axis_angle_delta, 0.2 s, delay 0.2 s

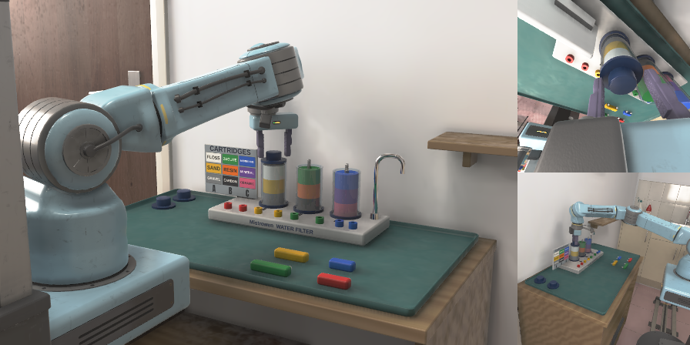R 728 90 160, 1 0 -100, 72 -69 0, 52. Base. Camera -558 -664 445, 84 50 -22, 51 -86 0

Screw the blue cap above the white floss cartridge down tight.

position: 0.5 -0.3 -0.2; rotation: 0.00 -0.01 -1.00 2.7; gripper: 3.1
base: 0.0 0.0 0.0
